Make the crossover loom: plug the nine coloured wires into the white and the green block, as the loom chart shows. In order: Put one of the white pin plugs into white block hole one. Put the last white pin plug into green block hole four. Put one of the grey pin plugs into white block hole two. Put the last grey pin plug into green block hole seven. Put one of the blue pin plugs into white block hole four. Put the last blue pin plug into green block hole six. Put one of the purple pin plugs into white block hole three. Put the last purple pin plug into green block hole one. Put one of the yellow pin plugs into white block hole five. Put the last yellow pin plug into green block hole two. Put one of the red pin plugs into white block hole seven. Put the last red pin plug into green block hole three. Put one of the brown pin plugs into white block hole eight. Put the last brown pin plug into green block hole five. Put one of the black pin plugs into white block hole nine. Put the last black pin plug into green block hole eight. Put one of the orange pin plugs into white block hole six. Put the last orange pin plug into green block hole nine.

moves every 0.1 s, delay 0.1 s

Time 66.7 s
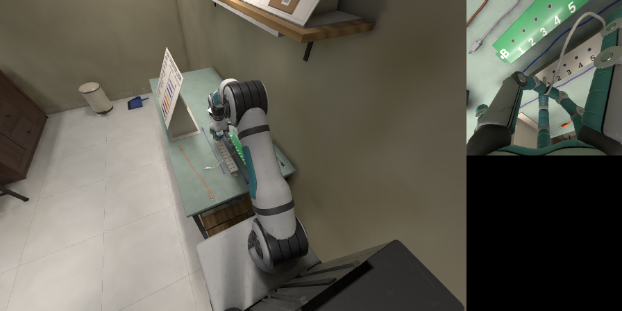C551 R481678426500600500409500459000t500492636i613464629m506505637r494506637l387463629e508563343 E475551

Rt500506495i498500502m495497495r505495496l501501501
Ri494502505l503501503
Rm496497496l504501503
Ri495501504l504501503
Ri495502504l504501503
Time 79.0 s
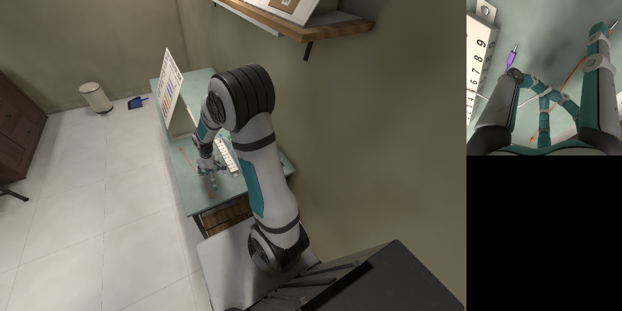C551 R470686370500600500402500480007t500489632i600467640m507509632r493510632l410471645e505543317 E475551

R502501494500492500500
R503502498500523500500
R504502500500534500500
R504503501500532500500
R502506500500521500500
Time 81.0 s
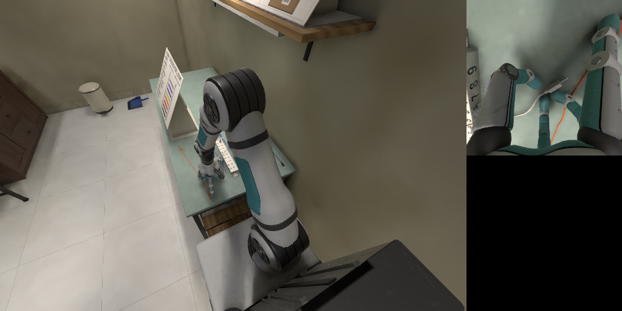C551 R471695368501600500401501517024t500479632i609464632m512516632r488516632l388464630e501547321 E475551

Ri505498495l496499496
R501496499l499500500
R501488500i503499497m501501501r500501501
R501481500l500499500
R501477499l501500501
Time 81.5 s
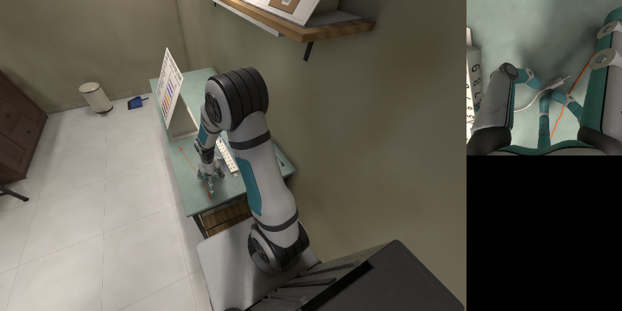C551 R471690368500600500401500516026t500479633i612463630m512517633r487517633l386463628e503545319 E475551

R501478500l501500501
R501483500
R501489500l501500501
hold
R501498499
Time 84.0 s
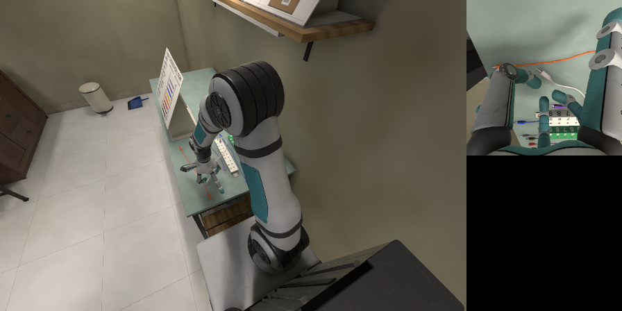C551 R469682361500600500566500575026t500479633i612464630m513517633r487517633l387463629e506540311 E475551

R500498494500543501500
R500498494500543500500
R500499495500543500500
R500499495500541500500
R500499495500538500500
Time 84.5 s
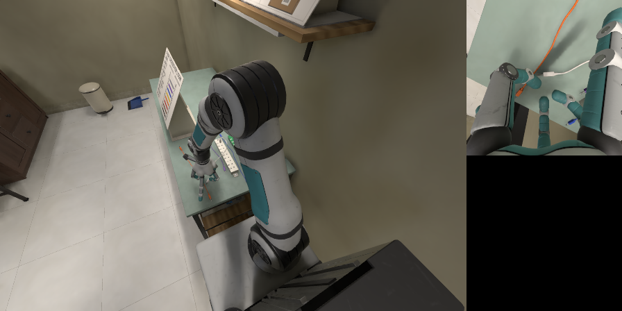C551 R468682359500600500600500503026t500479633i612464630m513517633r487517633l387463629e506539309 E475551

R500499496500529500500
R500499497500519500500
R501498499500509500500
hold
hold
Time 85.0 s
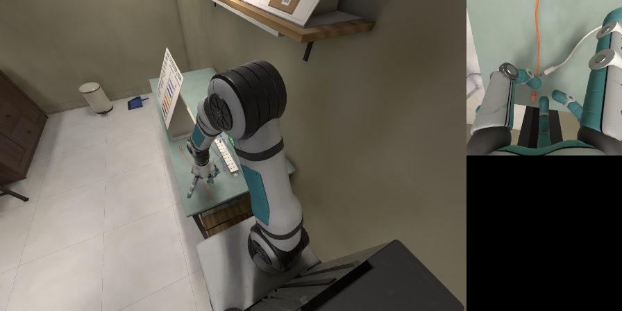C551 R467681358500600500596500471026t500479633i612464630m513517633r487517633l387463629e506539308 E475551

hold
R503510506500504500500
R504520513500508500500
R504525513500508500500
R504524508500506501500
R503518503
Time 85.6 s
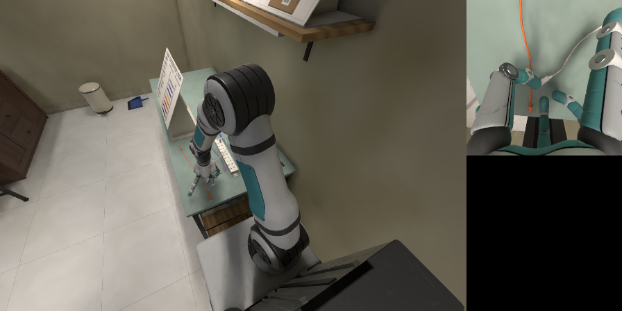C551 R469691362500600499592499462026t500479633i612464630m513517633r487517633l387463629e502544317 E475551

R502512500
R501506500501500500500
hold
Rt500503500i501500499m498497500r502497500
Rt500505500m497496500r503496500
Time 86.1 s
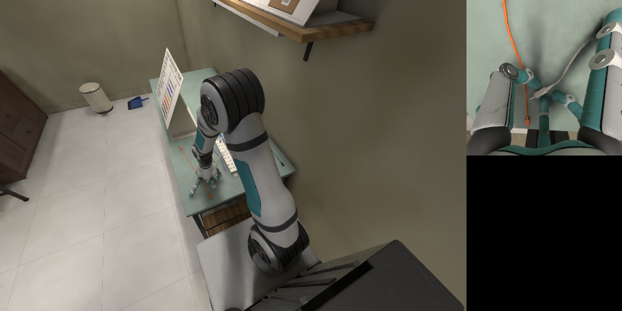C551 R469695363500600500592500460026t500479632i612464630m512517632r488516632l387463629e500546319 E475551

hold
Rt500504500m498496500r503497500
Rt500504501m498496501r503497501
Rt500504501m498496501r503497501
Rt500499500m497496500r499501500
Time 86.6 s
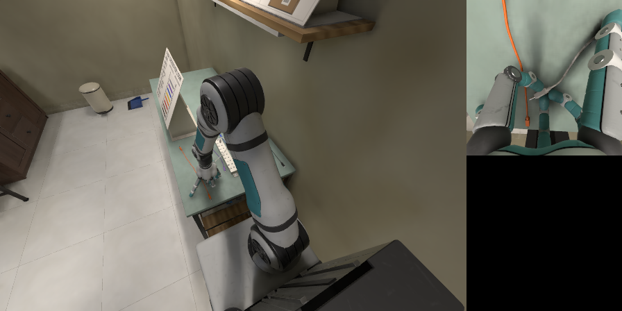C551 R469695363500600500592500460012t500486633i611464631m508512633r492512633l387463629e500546319 E475551

Rt500501499m499499499r501499499l501500501
Rt500502498i499500501m499499498r501498498l504501503
Ri497501503l505502505
Ri496501504l506502505
Rt500503499i496501504l506502505
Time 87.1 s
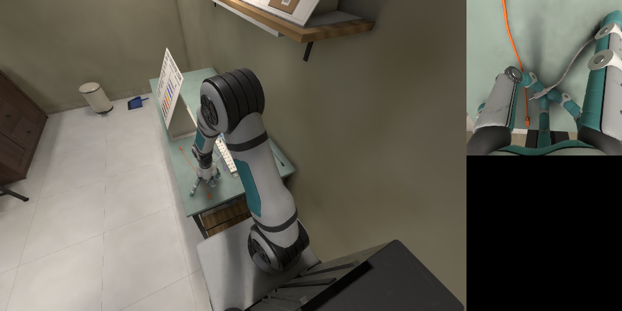C551 R469695363500600500592500460011t500486632i610465632m508511632r492511632l391464632e500546319 E475551

hold
Ri496501503l506502505
hold
R502493499t500504497i494502505m498497498r502497498
R502481499t500505496m498496497r503496497
R502473503501491499500i494502505l504501503
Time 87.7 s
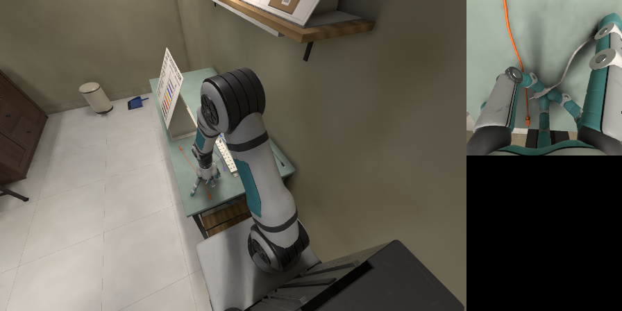C551 R469693363500600500592500460011t500487632i605466636m507511632r492511632l396466637e502544317 E475551

R503473511502475499500m498496497l503501502
R504480517502464500500
R504489520503459500500l503501502
R504494521503458500500t500503499l504501502
R505496520503458501500
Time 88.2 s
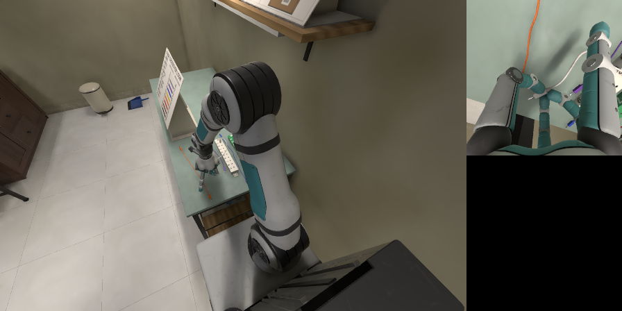C551 R470683371499600504599500517008t500489630i600467640m507510631r493510631l400467640e506541315 E475551

R505496520503459501500i499500500l503501502
R505496519503461502500t500503498l504502502
R505496518503462502500
R505496518502462502500
R504496518502462503500r502496497l504501502
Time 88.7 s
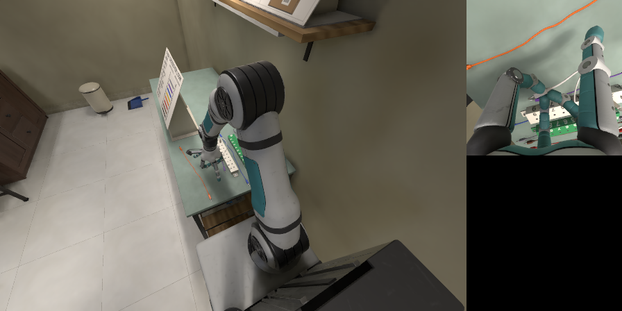C551 R472681382492600506559500581008t500489631i595469643m507511632r493510632l407470643e509543319 E475551

R504496519501462503500
R505496518501462503500
R505496519501461503500
R505497520500460503500
R504500520499461503500
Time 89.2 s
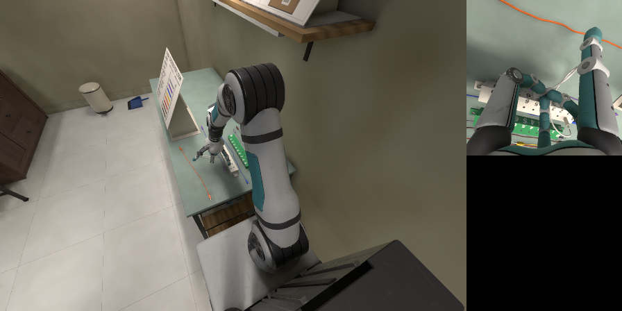C551 R473679393484599498489500599008t500489631i595469643m507511632r493510632l410471645e511547327 E475551

R504508518499463503500
R503514513500472502500
R502518506500487501500
R501515500
R501507499501500500500
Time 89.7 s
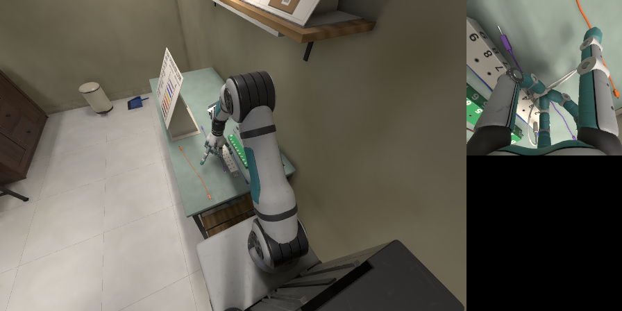C551 R475686399484598489444500583008t500489631i595469643m507511632r493510632l410471645e510555336 E475551

hold
R500499499500500500500
hold
hold
hold
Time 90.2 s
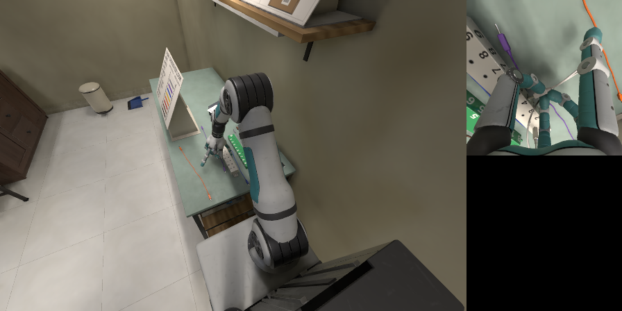C551 R474687399484598489444500583008t500489631i595469643m507511632r493510632l410471645e509555336 E475551

hold
hold
R500498500
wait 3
R501505500
R502510501500499500500t500502499m499498499r501498499
R504507502t500501499i506498496l500500499
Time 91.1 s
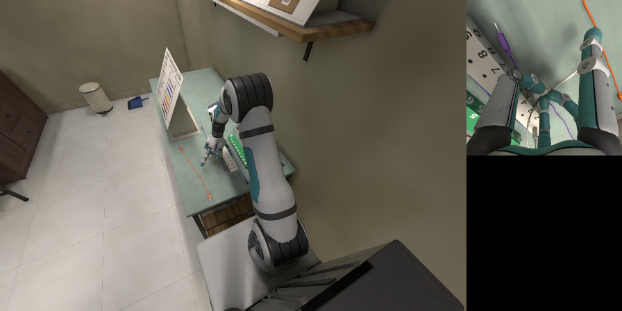C551 R474688400484598489444500583008t500489631i595469643m507511632r493510632l409470644e509556337 E475551

R505505502t500501500i507498495l497501499
R506503502501500500500i508498494m499499499r501499499l493500497
R506502502502500499500t500501500i508498494m500499500l490500496
R505497501503500496500l492499496
R506493501506500493500t500501500i508497494l494498496
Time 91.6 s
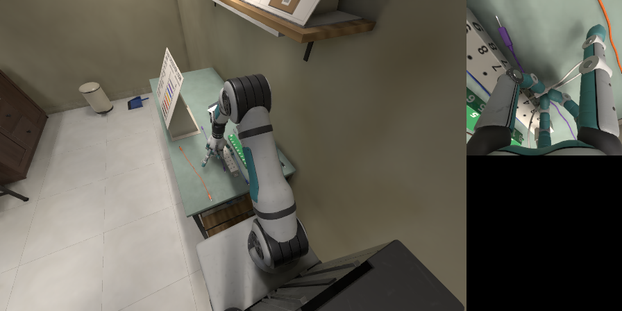C551 R476689401489599492444500583009t500488632i599468641m509511633r493511632l404469642e508556336 E475551

R506492502507500491500r500498500l495498496
R505493502507500490500i506498495l496499497
R505494502507500490500t500500499l495499497
R506495502507500490500i503499497r500499499
R506496503507500490500l498499498
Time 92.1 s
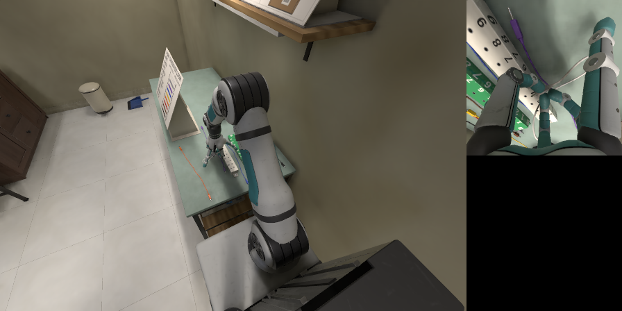C551 R480686403507600505444500583009t500488632i604466637m508511633r493510633l397467637e505553332 E475551

R506497503507500490500t500501500
R506498503506500491500i505498496
R506499503506500492500l499500499
R504499501504500495500
hold
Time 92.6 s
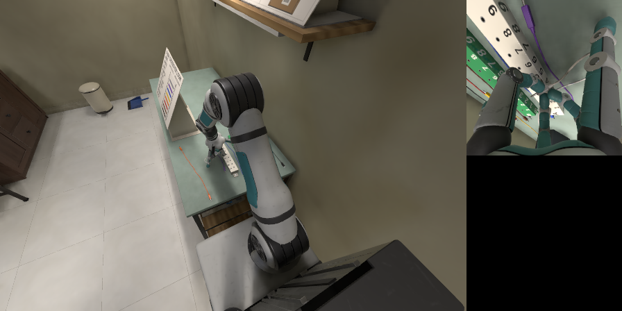C551 R483685405523596516444499583009t500488632i607465634m508511633r493510632l396466636e502553330 E475551

hold
hold
hold
R499496495499506501500t500502499m498498498r501499499
R497494490498515502500i499501501r501498499l502500502
R493497484498526505500i498501502
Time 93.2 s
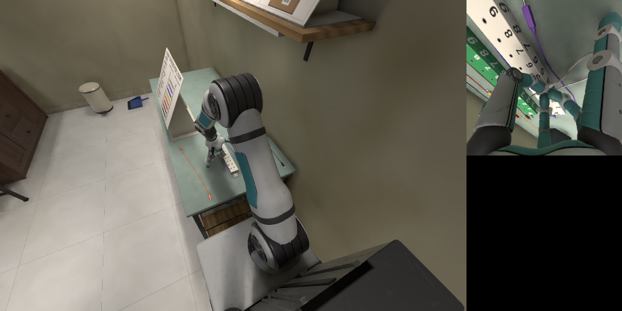C551 R482684404524596514450500586009t500488632i608465633m508511633r493510632l395466635e502553330 E475551

R490502478498535507500t500502498l504501503
R489505475498539507500i498501502l505502503
R490506473499541508500l504502503
R490506473501541508500i498500501l503501502
R489506473502541508500
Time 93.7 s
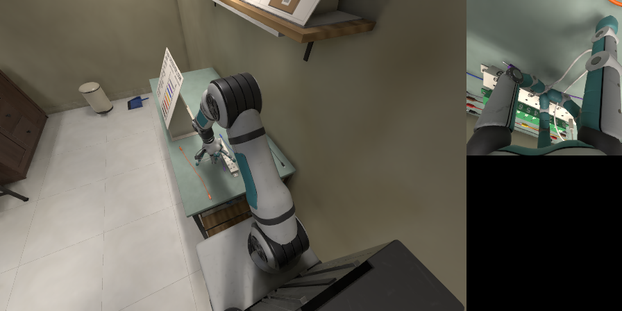C551 R476686390515599498518499598009t500488632i606466636m508511633r493510632l401468640e502552328 E475551

R489506473503541508500
R490505474504539507500t500502499i496501502
R492504478504532505500i495502503
R494504484503524504500i495502504
R497506491502514503500
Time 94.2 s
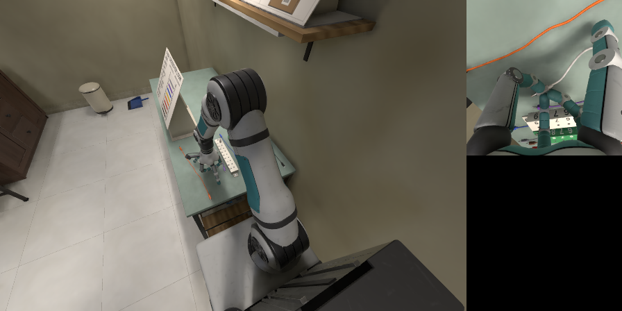C551 R470690377502600499577499564009t500488632i600467639m508511633r493510632l402468640e502548323 E475551

R500508496501505501500
R501509499500501500500i500501500
R501509499i501500499
R501505500t500501500i501500500m500499500r500499500
Rt500499500m500501500r500501500
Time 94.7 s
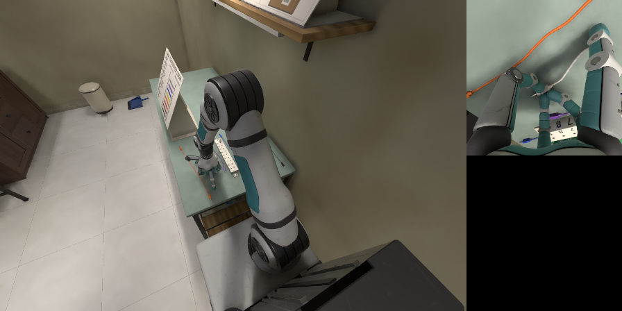C551 R469694376500600500582500557009t500488632i599468640m508511633r493510632l401468640e501549325 E475551

Ri499500501m501501500r499501500
Rt500498500
Rm501501500r499501500
Rt500497500m502503500r498503500
Rt500494500i503499498m504505500r496506500l497499498
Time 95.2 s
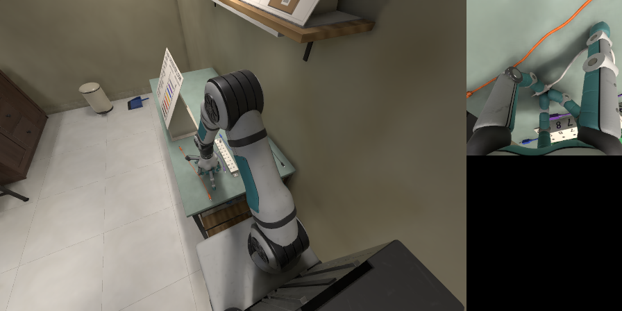C551 R469694376499600500583501556012t500486632i601467640m509512633r492511632l400468639e501549325 E475551

Rt500494500i505498496r496505500l495498496
Ri512496490l494498495
R502501499i510497491l492497494
Ri509497492l491497493
Rl491497492
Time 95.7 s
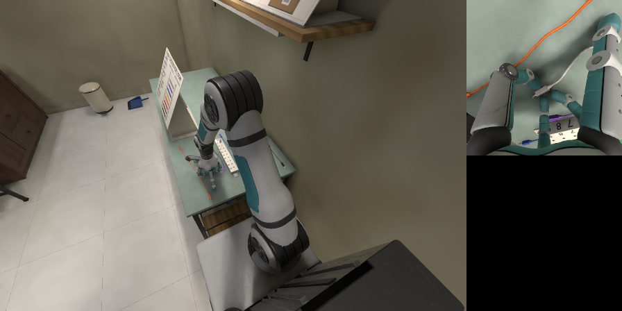C551 R469694376500600500582500557025t500479632i610464632m512517633r488517632l391465633e501549325 E475551

Ri503499497l497499497
Ri501500499
Rl501500501
hold
R501498499
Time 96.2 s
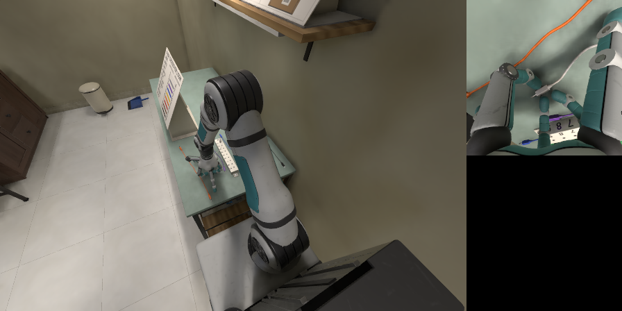C551 R469694376500600500582500557025t500479632i612464630m512517633r488517632l387463629e501549325 E475551

R501490499
R502482498
R505478494
R509479489
R510481488
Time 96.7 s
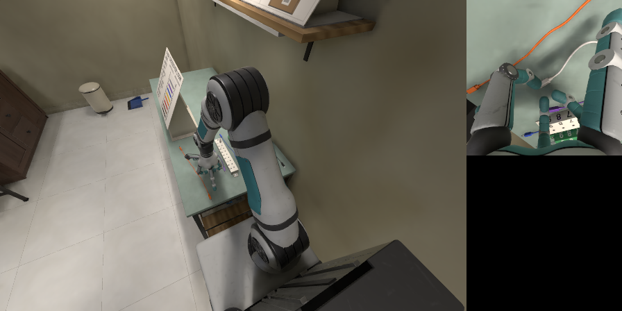C551 R470687374500600500582500557025t500479632i611464631m512517633r488517632l387463629e505544318 E475551

R508484489
R505491493
hold
hold
hold
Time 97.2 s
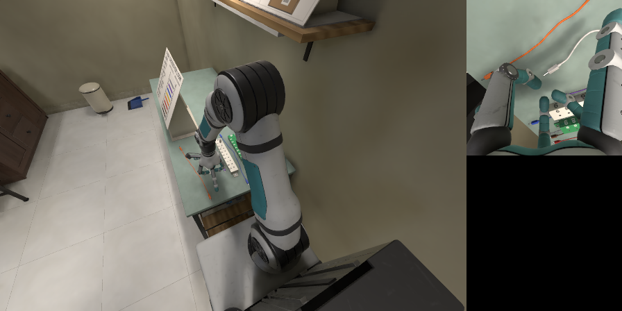C551 R473682370500600500582500557025t500479632i611464631m512517633r488517632l387463629e507541314 E475551

hold
hold
hold
hold
hold
